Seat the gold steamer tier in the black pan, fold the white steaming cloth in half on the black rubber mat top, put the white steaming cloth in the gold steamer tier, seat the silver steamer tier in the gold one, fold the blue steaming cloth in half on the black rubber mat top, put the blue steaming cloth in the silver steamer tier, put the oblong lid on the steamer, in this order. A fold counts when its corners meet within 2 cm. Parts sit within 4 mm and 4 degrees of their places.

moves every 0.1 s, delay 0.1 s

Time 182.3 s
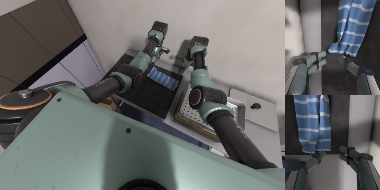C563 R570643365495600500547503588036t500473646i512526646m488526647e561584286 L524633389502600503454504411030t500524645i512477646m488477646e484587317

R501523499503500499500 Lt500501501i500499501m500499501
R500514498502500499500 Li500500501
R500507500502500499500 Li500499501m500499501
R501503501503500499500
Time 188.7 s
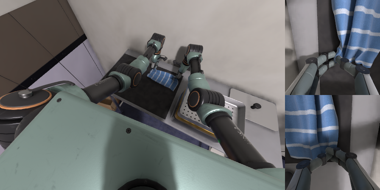C563 R569647365495600499547503588000t500491640i512491641m488501642e560584286 L524647390503600506453507412000t500515644i512500645m488503645e483589317

R500476499498500498500 L498477495501500500500
R499480499499500498500t500515492i500489493m500486493 L498481496
R499486498t500516492 L498486497
R500493498m500486493 L499493498
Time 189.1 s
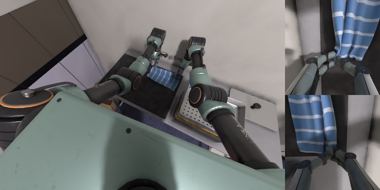C563 R569639366497600497547504588000t500491641i512491642m488500643e560581288 L523639389504600507453508412000t500515644i512500646m488503645e483591316

hold
Rm500486492
Rm500486492
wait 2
R501499497
hold
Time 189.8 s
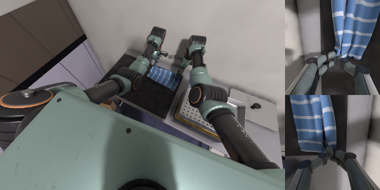C563 R569639366497600497547504588000t500492641i512491642m488500643e560581288 L523639389503600507453508412000t500515644i512500646m488503645e483590315

hold
hold
hold
B493500500
B479501499
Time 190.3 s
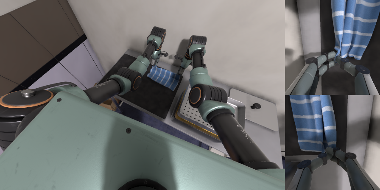C563 R569639365497600497547504588000t500492641i512491642m488500643e560581287 L523639389503600506453507412000t500515644i512500646m488503645e483590315

B464503498
R497494492501500499500 B453504497
B448504497
R498498497 B452503497
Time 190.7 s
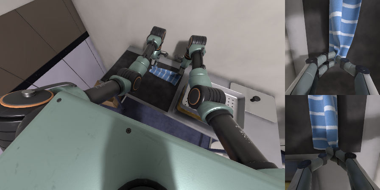C563 R569638365498600497547503588000t500492641i512491642m488500643e560583287 L523638389504600507453508412000t500515644i512500646m488503645e484591315

R501501501 B461502497
B476502498
B492503499
B497512498
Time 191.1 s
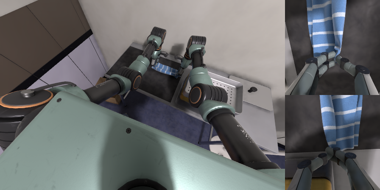C563 R569638367498600498547503588000t500492641i512491642m488500643e561581290 L524638391503600507453508412000t500515644i512500646m488503645e484590318

B495526495
B492537492
Rt500516492 B491537492
B493527494
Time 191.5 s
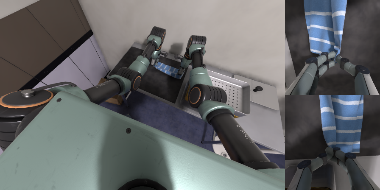C563 R569638365498600497547503588000t500492641i512491642m488500643e560582287 L523639389504600507453508412000t500515644i512500646m488503645e484591315

hold
Rt500516491m500485492
hold
hold
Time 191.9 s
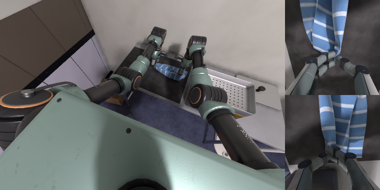C563 R569639366497600497547504588000t500492641i512492642m488499643e559581288 L523639389503600507453507412000t500515644i512500646m488503645e483590316

hold
hold
hold
hold
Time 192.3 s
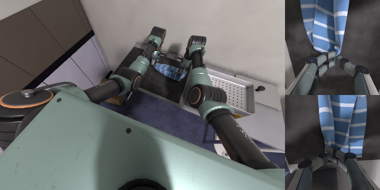C563 R569639365498600497547503588000t500493641i512492642m488498643e560581288 L523639389504600507453508412000t500515644i512500646m488503645e484591315

hold
hold
hold
hold
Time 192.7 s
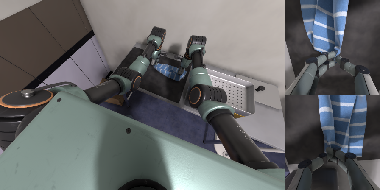C563 R569639366498600497547503588000t500493641i512492642m488498643e560581288 L523639389503600507453508412000t500515644i512500646m488503645e483590316

hold
R501495500501500499500 L501495500
R503489502502499499500 L503489502501499499500
R506481505504499498500 L505481505502499499500
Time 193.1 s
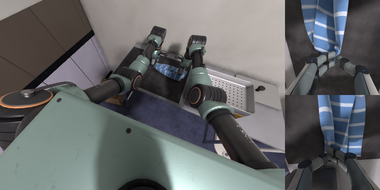C563 R569637366499600499546502589000t500493641i512492642m488498643e560581288 L524637390504600507454508412000t500515644i512500646m488503645e484589316

R509475507506499497500 L507475507503499499500
R510470509507498497500 L508470508503499499500
R511469509507498496500 L509469508503498498500
R512468511507499496500 L510467509504498498500
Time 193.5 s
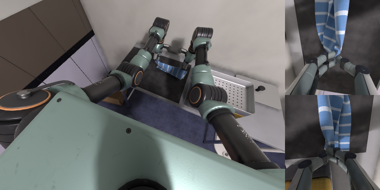C563 R574625371504600509544491589000t500493641i512492642m488498643e560580288 L527625394506599512456513411000t500515644i512500646m488503645e486583319

R511468511507499496500 L509468509504499498500
R511468511508499496500 L509468510506499497500
R510467511508500496500 L509467511507500496500
R510466511508500495500 L509466511508500496500
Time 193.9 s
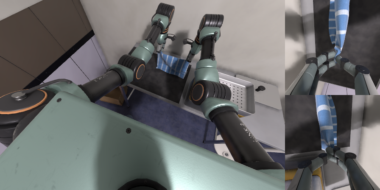C563 R579611377509598520542478588000t500492641i512492642m488498643e561576290 L532611400510598520458522412000t500515644i512500646m488503645e488576321

R510467511509500495500 L510466512509500496500
R510466512509500496500 L510466512509500496500
R510467511509500496500 L509467511509500496500
R509468511509500496500 L510468511509500495500
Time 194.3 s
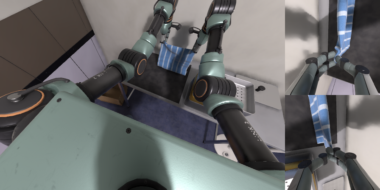C563 R584596383516593533540464584000t500493641i512492642m488499644e562572291 L537596406515593533460536416000t500515644i512499646m488503644e489570322

R509470511509500496500 L509470511509500495500
R509471512509500495500 L508471512509500496500
R508474512509500495500 L508473512509500496500
R507473512509500496500 L508473512509500496500
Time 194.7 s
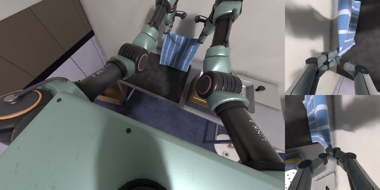C563 R588584389522587545538450578000t500493641i512492642m488499644e563568292 L541584412521587545462550422000t500514643i512500646m488504644e490565323

R508474512509500496500 L508474511509500496500
R508474511509500496500 L508474511509500495500
R507477509508500496500 L507478510508500496500
R505483507506500497500 L504483507506500497500
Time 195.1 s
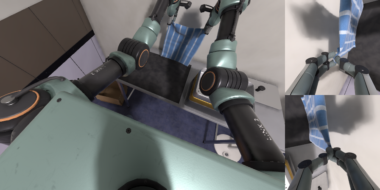C563 R592573395526579555534439571000t500493641i512492642m488499644e564564293 L545573418526579555466561429000t500513643i512500646m488504644e491561324

R503489504504500498500 L502489504504500498500
R501494501 L501494501
L500497499
hold
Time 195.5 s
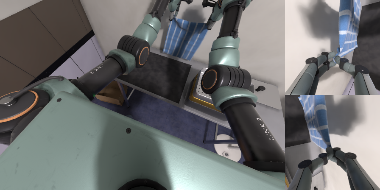C563 R593570397528577558533436569000t500493641i512492642m488498644e564563293 L546570419528577558467564431000t500513643i512500646m488504644e491560324

hold
hold
hold
R499500499 L498499498
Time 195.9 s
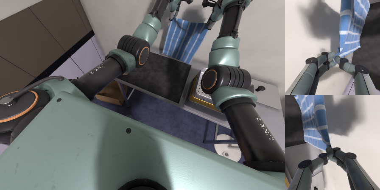C563 R593570397528577558533436569000t500493641i512492642m488498644e564563293 L546570420528577558467564431000t500513643i512500646m488504644e491560324

hold
L499499498
hold
hold
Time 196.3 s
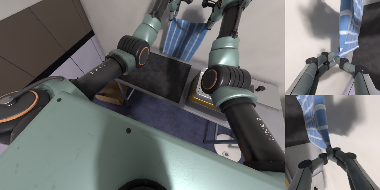C563 R593570397528577558533436569000t500493641i512492642m488498644e564563293 L545570419528577558467564431000t500513643i512500646m488504644e491560324

hold
hold
hold
hold
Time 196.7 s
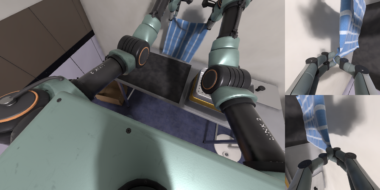C563 R593570397528577558533436569000t500493641i512492642m488498644e564563293 L545570419528577558467564431000t500513643i512500646m488504644e491560324

hold
hold
hold
hold
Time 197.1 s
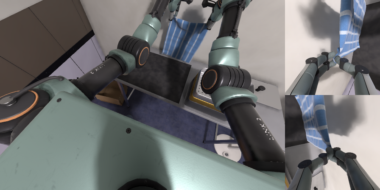C563 R592570397528577558533436569000t500493641i512492642m488498644e564563293 L545570419528577558467564431000t500513643i512500646m488504644e491560324

hold
hold
hold
hold
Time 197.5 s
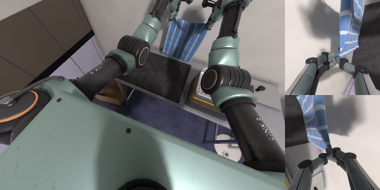C563 R593570397528577558533436569000t500493641i512492642m488498644e564563293 L545570419528577558467564431000t500513643i512500646m488504644e491560324

hold
hold
hold
hold
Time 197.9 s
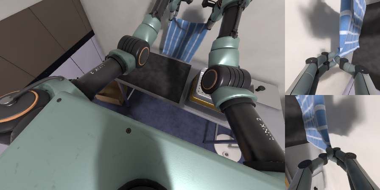C563 R593570397528577558533436569000t500493641i512492642m488498644e564563293 L545570419528577558467564431000t500513643i512500646m488504644e491560324

hold
hold
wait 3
R499502498 L499503498499500500500
R499506498499500500500 L499509498
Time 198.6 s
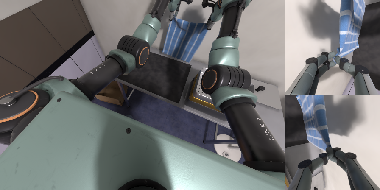C563 R592571397528577558533436569000t500493641i512492642m488498644e564563293 L545571419528577558467564431000t500513643i512500646m488504644e491560324

R500513498497499501500 L499517498498500501500
R500518498496499502500 L499523498496500502500
R499520496495500502500 L498525496495500503500
R497520492494500503500 L497524492495500503500
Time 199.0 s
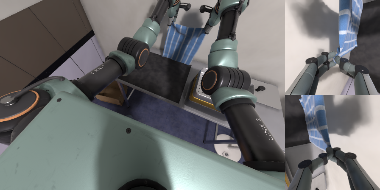C563 R592579396526581553534441573000t500493641i512492642m488498644e565564293 L545581419525581553465559427000t500513643i512500646m488504644e491562324

R493518486493500504500 L494521486493500503500
R491516481492500504500 L491517481492500504500
R489515478491500504500 L489516478491500505500
R488516476490500505500 L488516476490500505500
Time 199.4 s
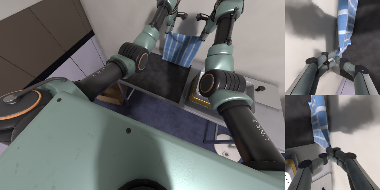C563 R589587389521588543537452579000t500493641i512492642m488498644e564568292 L542590412521588543462548421000t500513643i512500646m488504644e491567323

R488519477490500505500 L488519477489500505500
R489522477489500505500 L488523477489500505500
R489524478488500505500 L488524478489500505500
R489524479489500505500 L489525478489500506500
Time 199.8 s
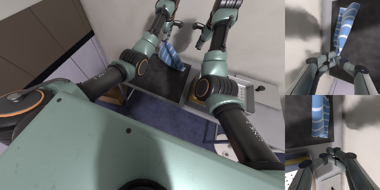C563 R584597379514595528540468586000t500494641i512492642m488492641e563573291 L537600402514595529459532415000t500513643i512500645m488504644e490573321

R493515486493500504500t500515492i500491493 L493515486493500504500
R497504494
hold
Rt500513493i500491494m500493496 L499499498
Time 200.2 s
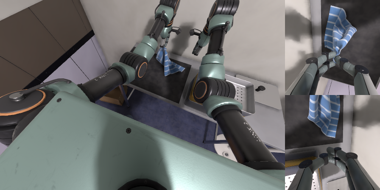C563 R582601376510597522542475588000t500495641i512494642m488493641e562575290 L535604398511597523458525413000t500513643i512500645m488504644e490574321

Rt500507496i500495497m500498499
Rt500501499i500500499m500502501
Rt500494502i500505502m500507503
Rt500489503i500508503m500510504
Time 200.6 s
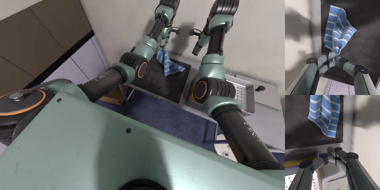C563 R582601376510597522541475588000t500494641i512496643m488495642e562575290 L535604398511597523458525413000t500513643i512500645m488504644e490574321

Rm500510504
Rt500490503i500507503
Rt500492504i500507504m500511505
R498501498500500501500t500492502i500518502m500519502
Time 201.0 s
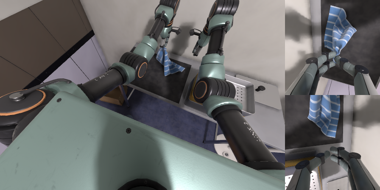C563 R582601376510597522541475588003t500484644i512504646m488504646e562575290 L535604398511597523458525413000t500513643i512500645m488504644e490574321

R495506498501500503500t500486501i500523501m500524501
R489513498501500506500t500482500i500523500m500524500
R482522498501499509500t500486500i500519500m500519500
R476528498502499512500m500511500
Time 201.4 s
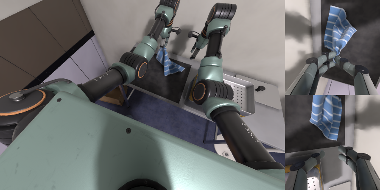C563 R577607376502597523543478588044t500468645i512527647m488529647e562579289 L535604398511597523458525413000t500513643i512500645m488504644e490574321

R472534498502499514500m500505500
R472535498502499515500
R472536498502499515500
R473534498502499514500t500501501
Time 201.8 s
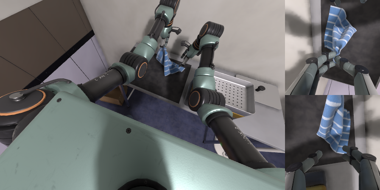C563 R564623376480595526546486588052t500465645i512533647m488533647e560587284 L535604398511597523458525413000t500513643i512500645m488504644e490574321

R475532498502499513500
R479526498502499511500t500501500i500500499
R486518498501499508500
R492510499501500505500
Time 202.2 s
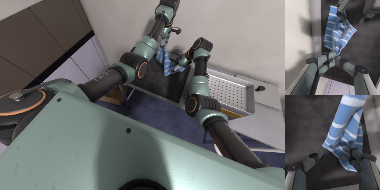C563 R555635375465589527546492588051t500466646i512533647m488533647e560592282 L535604398511597523458525413000t500513643i512500645m488504644e490574321

hold
R499500498
hold
hold
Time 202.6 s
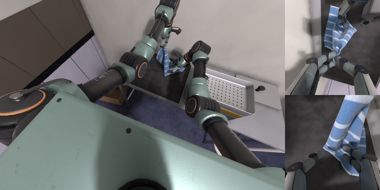C563 R554636375463589528547492588051t500466645i512533646m488533647e560593281 L535604398511597523458525413000t500513643i512500645m488504644e490574321

R497500501
R494503503
R491508505500499500500
R490511506
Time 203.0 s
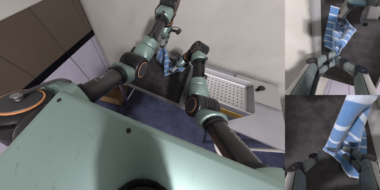C563 R552638377463589527546492588051t500466645i512533646m488533647e559591282 L535604398511597523458525413000t500513643i512500645m488504644e490574321

R491512505500500500500
R493513503
R495510502
R496506500
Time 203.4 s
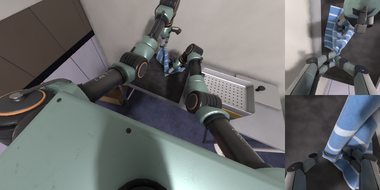C563 R549644380463589527546492588051t500466645i512533646m488533647e559588284 L535604398511597523458525413000t500513643i512500645m488504644e490574321

hold
hold
hold
R500499499
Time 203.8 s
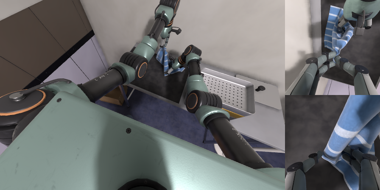C563 R548645380463589527546492588051t500466645i512533646m488533647e559588284 L535604398511597523458525413000t500513643i512500645m488504644e490574321

Rt500504500i500496500m500495500
Rt500505500
Ri500495500m500495500
Rt500505500i500495500m500494500
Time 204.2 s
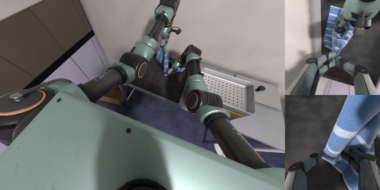C563 R548645380463589527546492588043t500470645i512530646m488529647e559587285 L535604398511597523458525413000t500513643i512500645m488504644e490574321

Rt500505500i500495500m500494500
Rt500505500i500496500m500494500
Rt500505500i500496500m500494500
Rt500505500i500496500m500494500
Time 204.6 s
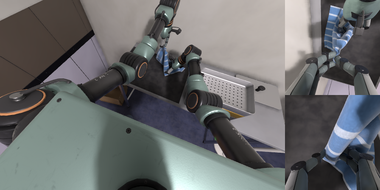C563 R548645380463589527546492588032t500475645i512525646m488523647e559587285 L535604398511597523458525413000t500513643i512500645m488504644e490574321

Rt500505500i500496500m500494500
Rt500505500i500496500m500494500
Rt500505500i500496500m500494500
Rt500505500i500496500m500494499
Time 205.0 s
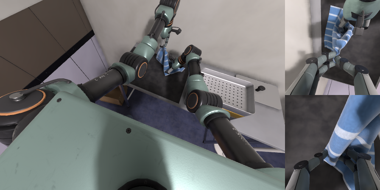C563 R548645380463589527546492588020t500481645i512521646m488516647e559587285 L535604398511597523458525413000t500513643i512500645m488504644e490574321

Rt500505500i500496500m500494499
Rt500505500i500496500m500495500
Rt500505500i500496500m500496500
Rt500505500i500496500m500496500
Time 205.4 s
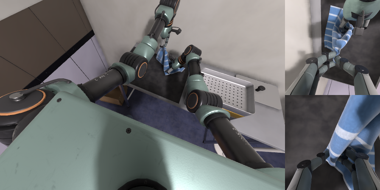C563 R548645380463589527546492588009t500487645i512516646m488510647e559587285 L535604398511597523458525413000t500513643i512500645m488504644e490574321

Rt500505500i500496500m500495500
Rt500505500i500496500m500495500
Rt500505500i500496500m500495500
Rt500505500i500496500m500495500
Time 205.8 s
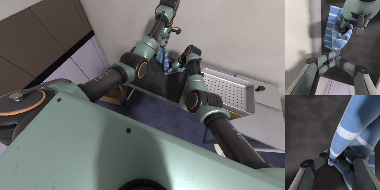C563 R548645380463589527546492588000t500492646i512512646m488506647e559587285 L535604398511597523458525413000t500513643i512500645m488504644e490574321

Rt500505500i500496500m500494500
Rt500506499i500496500
Rt500502499i500495500m500496498
Ri500495500
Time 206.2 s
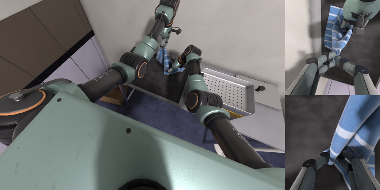C563 R548645380463589527546492588000t500493647i512508647m488506649e559587285 L535604398511597523458525413000t500513643i512500645m488504644e490574321

Ri500494500
Ri500494500
Rt500504498i500498499
Rt500514493i500491495m500488495
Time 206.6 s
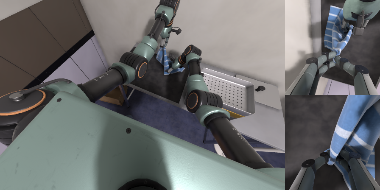C563 R548645380463589527546492588000t500492647i512505648m488505648e559587285 L535604398511597523458525413000t500513643i512500645m488504644e490574321

Rt500524486i500484490m500481490
Rt500530481i500478487m500475486
hold
Ri500480489
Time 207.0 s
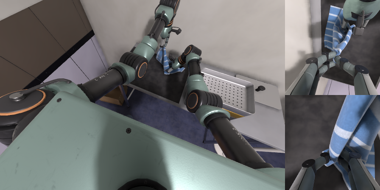C563 R548645380463589527546492588000t500494645i512503646m488505647e559587285 L535604398511597523458525413000t500513643i512500645m488504644e490574321

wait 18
R500498497
R503497495499500500500
R507495494498500499500
R511493491497499497500
